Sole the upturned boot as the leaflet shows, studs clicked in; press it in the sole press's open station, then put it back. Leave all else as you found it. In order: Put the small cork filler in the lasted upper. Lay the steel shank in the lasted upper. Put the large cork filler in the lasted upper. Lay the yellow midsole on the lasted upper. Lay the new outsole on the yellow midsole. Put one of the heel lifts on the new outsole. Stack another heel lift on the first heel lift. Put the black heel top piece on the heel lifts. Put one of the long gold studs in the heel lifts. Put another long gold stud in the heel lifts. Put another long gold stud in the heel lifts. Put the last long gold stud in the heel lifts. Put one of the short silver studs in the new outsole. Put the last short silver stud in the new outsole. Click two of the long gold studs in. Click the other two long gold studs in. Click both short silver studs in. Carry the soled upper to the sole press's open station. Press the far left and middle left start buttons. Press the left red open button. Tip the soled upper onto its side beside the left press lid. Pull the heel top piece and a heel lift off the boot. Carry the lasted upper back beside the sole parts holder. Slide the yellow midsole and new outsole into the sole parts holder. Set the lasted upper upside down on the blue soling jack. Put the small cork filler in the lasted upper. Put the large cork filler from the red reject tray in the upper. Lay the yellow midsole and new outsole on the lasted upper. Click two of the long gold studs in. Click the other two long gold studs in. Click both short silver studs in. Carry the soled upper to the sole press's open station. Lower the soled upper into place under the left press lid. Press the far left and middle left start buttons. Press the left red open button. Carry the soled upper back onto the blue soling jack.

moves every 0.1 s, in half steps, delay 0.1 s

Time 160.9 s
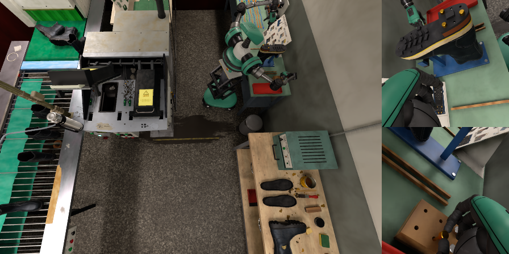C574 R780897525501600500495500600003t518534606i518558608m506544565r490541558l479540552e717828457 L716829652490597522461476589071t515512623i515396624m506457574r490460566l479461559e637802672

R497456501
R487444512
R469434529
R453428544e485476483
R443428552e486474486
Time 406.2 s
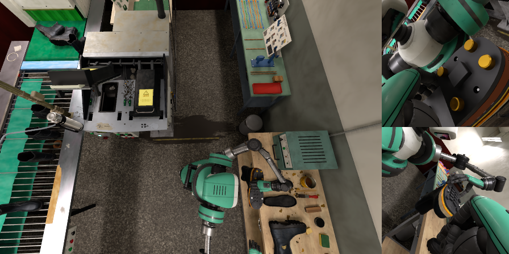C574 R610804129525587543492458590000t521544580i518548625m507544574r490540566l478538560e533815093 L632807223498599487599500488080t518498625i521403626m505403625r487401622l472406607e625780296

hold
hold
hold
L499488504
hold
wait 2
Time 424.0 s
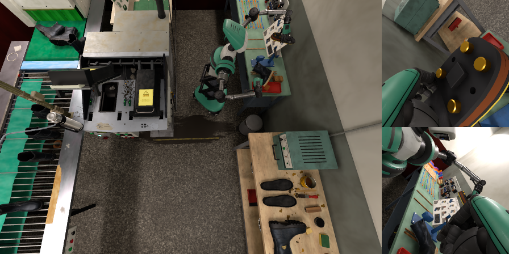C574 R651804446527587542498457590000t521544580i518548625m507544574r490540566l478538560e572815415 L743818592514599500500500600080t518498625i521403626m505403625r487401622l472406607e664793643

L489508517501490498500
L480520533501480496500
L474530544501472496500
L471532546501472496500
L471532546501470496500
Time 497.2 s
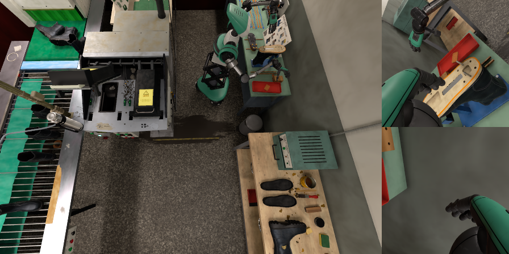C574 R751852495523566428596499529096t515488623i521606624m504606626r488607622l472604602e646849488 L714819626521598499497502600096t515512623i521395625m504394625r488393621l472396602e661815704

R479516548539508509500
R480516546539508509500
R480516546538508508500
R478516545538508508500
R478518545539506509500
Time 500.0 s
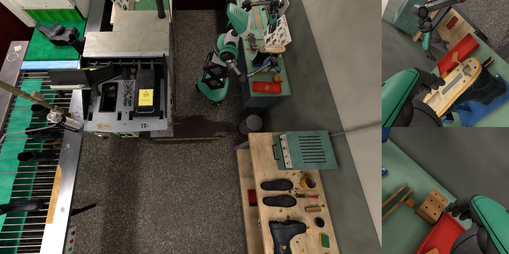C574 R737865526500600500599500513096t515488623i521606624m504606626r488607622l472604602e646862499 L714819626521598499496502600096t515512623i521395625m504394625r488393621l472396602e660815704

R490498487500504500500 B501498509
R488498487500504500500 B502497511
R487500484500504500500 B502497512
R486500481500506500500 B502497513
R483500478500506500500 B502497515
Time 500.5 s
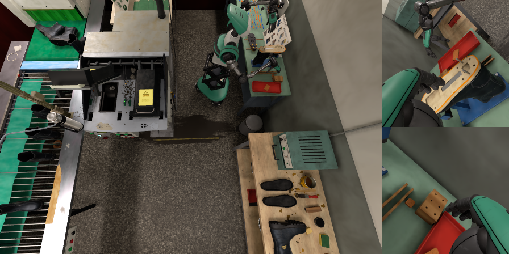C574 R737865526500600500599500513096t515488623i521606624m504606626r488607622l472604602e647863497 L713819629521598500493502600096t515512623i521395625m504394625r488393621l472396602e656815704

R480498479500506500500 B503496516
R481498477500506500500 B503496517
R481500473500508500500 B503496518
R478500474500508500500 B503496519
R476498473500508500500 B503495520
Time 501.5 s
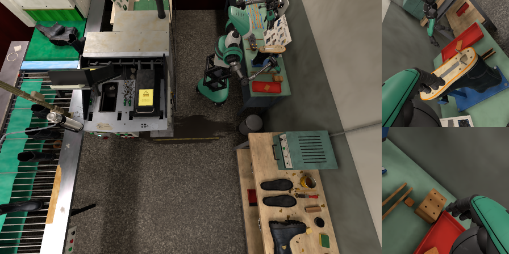C574 R737865525500600500599500512096t515488623i521606624m504606626r488607622l472604602e652867490 L709819639521598502480502598096t515512623i521395625m504394625r488393621l472396602e642815706

R472498467500510500500 B504494525
R471498465500510500500 B504494525
R471498465499510502500 B504494525
R471500465499510502500 B505494526
R471500465500510500500 B505494526
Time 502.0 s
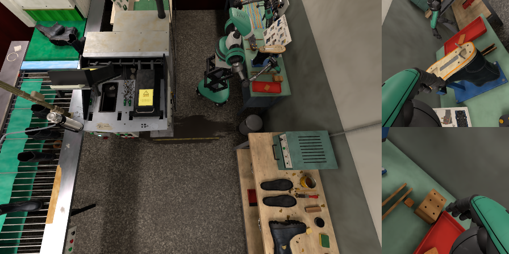C574 R737864524500600500599500513096t515488623i521606624m504606626r488607622l472604602e655869486 L705819645520598504471502596096t515512623i521395625m504394625r488393621l472396602e633815705

R471500465500510500500 B504494526
R470498467499510502500 B504494526
R471498465499512502500 B504494526
R471498465500510500500 B504494526
R473500466500510500500 B504494526
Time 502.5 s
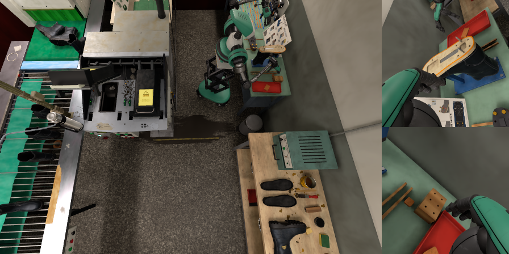C574 R737864524500600500599500512096t515488623i521606624m504606626r488607622l472604602e659870483 L701819651520598506462502593096t515512623i521395625m504394625r488393621l472396602e623815704

R470500467500510500500 B505495526
R472500467500510500500 B505495525
R474500468499510502500 B504495524
R473498470499510502500 B503494523
R473498470500510500500 B503494523
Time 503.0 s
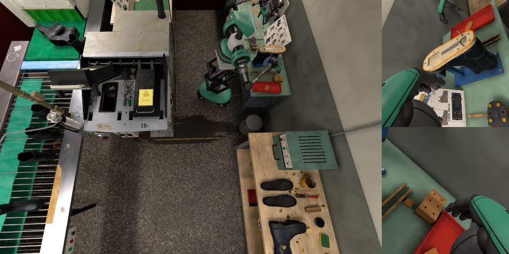C574 R737865524500600500599500512096t515488623i521606624m504606626r488607622l472604602e662871480 L696819656519598508454502589096t515512623i521395625m504394625r488393621l472396602e614815703

R474498468498508499500e472498478 B504495522
R478500470498508499500 B504495522
R478500474500508500500 B504496520
R479500477499508502500 B503496520
R479498477499506502500 B503496518
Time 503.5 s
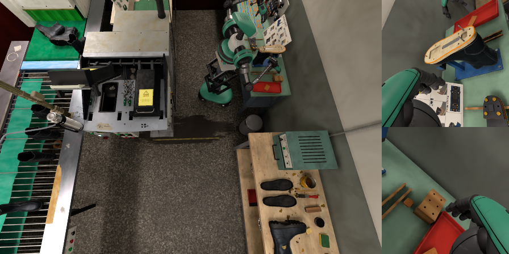C574 R737865524500600500599499512096t515488623i521606624m504606626r488607622l472604602e665872477 L692819660518598509447502585096t515512623i521395625m504394625r488393621l472396602e606815700

R481498477500506500500 B502496517
R481498477500506500500 B503496516
R484500481500506500500 B502496515
R485500483500506500500 B502497514
R487500484 B502498512
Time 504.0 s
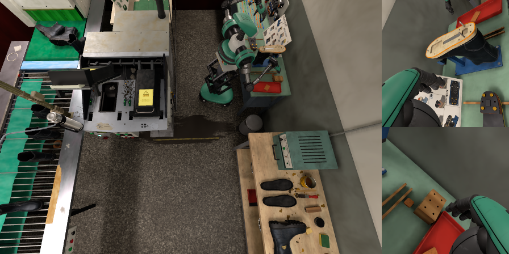C574 R737864524500600500599500512096t515488623i521606624m504606626r488607622l472604602e667873477 L688819663518598511442502581096t515512623i521395625m504394625r488393621l472396602e600815698

R486498486500504500500 B502498511
R489500489499504502500 B502497509
R494500489 B501498507
R495500491500502500500 B501498506
R494500493 B501499505
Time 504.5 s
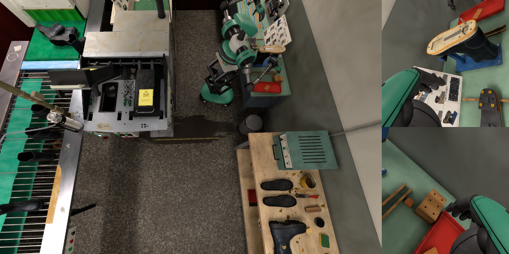C574 R737865524500600500599500512096t515488623i521606624m504606626r488607622l472604602e668874477 L686819665517598511439502579096t515512623i521395625m504394625r488393621l472396602e597815696

R495498496
B500500502
hold
hold
R498500499500502500500
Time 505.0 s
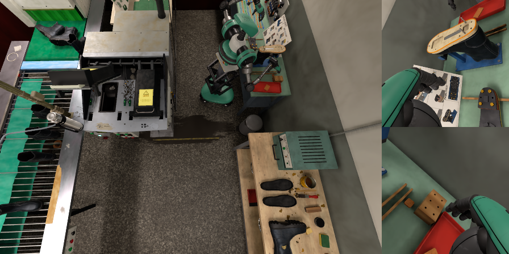C574 R737865524500600500599500513096t515488623i521606624m504606626r488607622l472604602e669874477 L685819666517598511438502579096t515512623i521395625m504394625r488393621l472396602e595815696

hold
hold
hold
Rl500499501
Ri499500500m500489500r500497501
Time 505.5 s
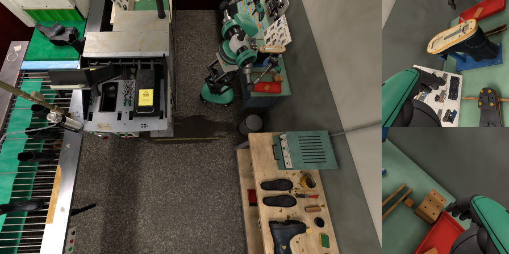C574 R737865524500600500599500512096t515488623i521606624m504606626r488607622l472604602e669874477 L685819666517598511438502579096t515512623i521395625m504394625r488393621l472396602e595815696

Ri497500500m500467493r499477499l501488505
Ri495500500m501443467r501442481l504457503
Ri495499500m502451452r502440455l507438479
Ri497500500m502474459r503462448l505451455
Rm501494480l503479459
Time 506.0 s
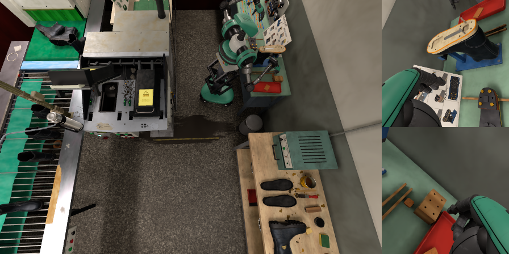C574 R737865524500600500599500512072t515488623i516605624m505546586r489543591l478547595e669874477 L685819666517598511438502579096t515512623i521395625m504394625r488393621l472396602e595815696

Rm500499494l500500478
Rm500500498r500501496l501500495
Rr500500498l501500498
Rl500500498
Rl500500498
Rl500500498
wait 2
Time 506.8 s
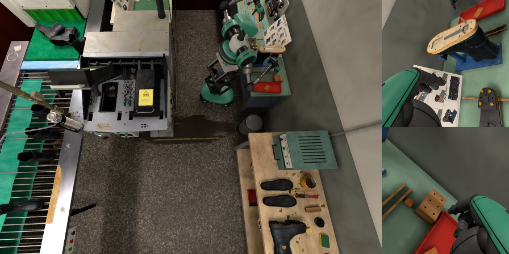C574 R737865524500600500599500512071t515488623i515605624m506544574r490540566l479539560e669874477 L685819666517598511438502579096t515512623i521395625m504394625r488393621l472396602e595815696

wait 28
R513518510496498499500t501504501i500499500e500482478
R527536519492494499500t501512501i500493501e504474469
R534548522488492497500t501515501i500489501
R536550523488492497500t500514496i500491500
R537550526489492496500t500513489
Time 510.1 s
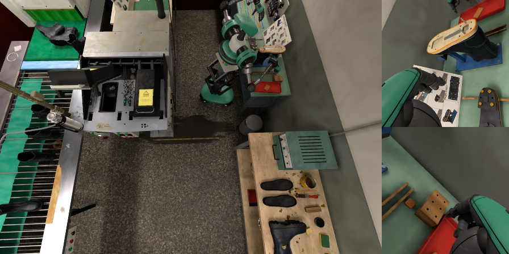C574 R741871527501600495599500515056t516499624i515596627m506544574r490540566l479539560e670870473 L685819666517598511438502579096t515512623i521395625m504394625r488393621l472396602e595815696

R537548526491492496500t500512484i499493491
R537546526491492496500t501509486i500490485
R537546526489494496500t500504492i501489483
R538546528488494497500t499500499i501495494
R539546526488492497500t500510498i500493499m500500498r500501499l500501498e520514532
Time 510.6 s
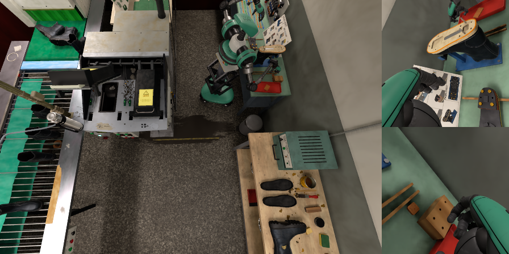C574 R751883533504599485598500522030t517516607i516580612m506544574r490540566l479539560e674870476 L685819666517598512438502579096t515512623i521395625m504394625r488393621l472396602e595815696

R541544527489492496500t500502500i500499498m500500499r500501500l500501499e518516535
R541542527491492496500t500504499i500497498
R543540528491492496500t501512497i502487494m500500498r500500498l500500498
R543540528489494496500t500498500i500500499m500500501r500499500l500500501
R539544526491494496500
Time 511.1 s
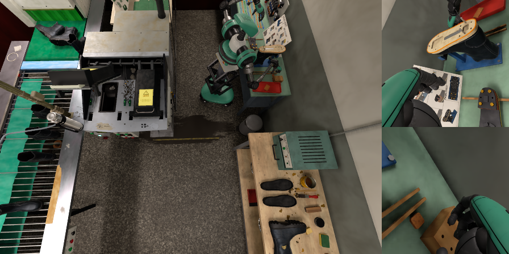C574 R762895540507597476596500528019t516523606i517572608m506544573r490541566l479539559e680873484 L685819666517598511438502579096t515512623i521395625m504394625r488393621l472396602e595815696

R533548524493494497500
R522550515494496498500
R512548507
R504532501
hold
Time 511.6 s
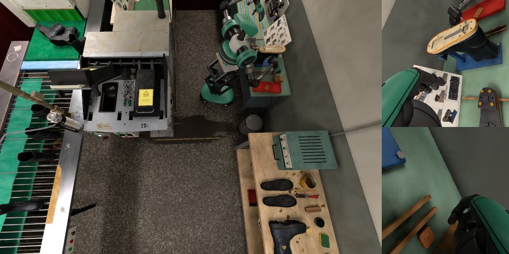C574 R769907545510595469595501532025t516519607i516575608m506544574r490540566l478539560e683875491 L685819666517598511438502579096t515512623i521395625m504394625r488393621l472396602e595815696

hold
hold
hold
R499514497
R499530497
R499538497
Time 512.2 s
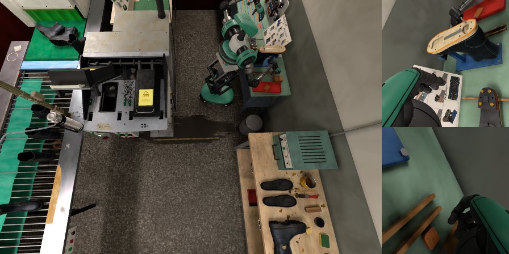C574 R769909545510595470595500532025t516519607i516575608m506544574r490540566l478539560e682875491 L685819666517598511438502579096t515512623i521395625m504394625r488393621l472396602e595815696

R498532499
R500518500
R500506500
hold
Rt500503500i500497500
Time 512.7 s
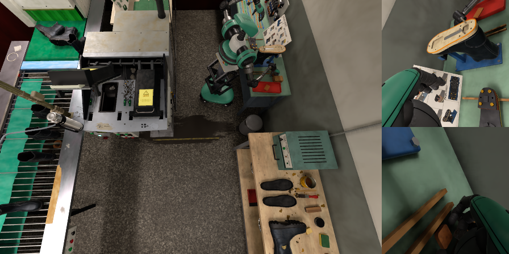C574 R769916545510595470595500532025t516519607i516575608m506544574r490540566l478539560e681876491 L685819666517598511438502579096t515512623i521395625m504394625r488393621l472396602e595815696

Rt501505500i501495500
hold
Ri501495500
Ri500495500
Rt500501500i500495500
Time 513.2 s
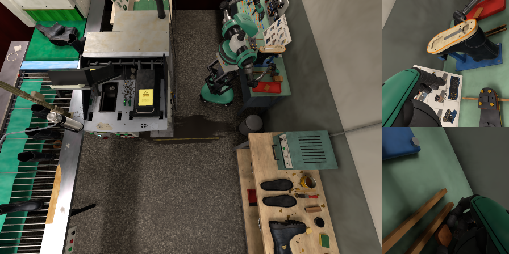C574 R769916545510595470595500532017t517524607i517569608m506544574r490540566l478539560e681877491 L685819666517598511438502579096t515512623i521395625m504394625r488393621l472396602e595815696

Rt500503500i500495500
Rt500501500i500499500
Rt500501499i500498499m500500499r500501499l501500499
Rt501503498i501497498m500500497r500500497l501500497
hold
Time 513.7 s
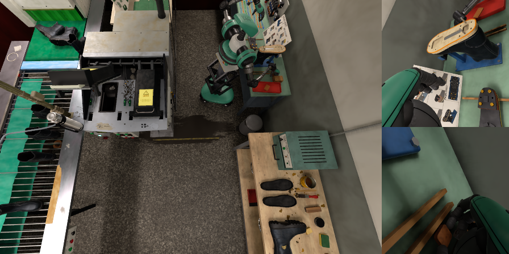C574 R769916545510595470595500532015t517525607i517566608m506544574r490540565l479539559e681876491 L685819666517598511438502579096t515512623i521395625m504394625r488393621l472396602e595815696

Rt501504499i501496499m500500497r500500497l500500497
Rt500503499m500500497r500500497l500500498
Rm500500497r500500497l500500498
Rm500500497r500500497l500501498
Rm500500497l500501498
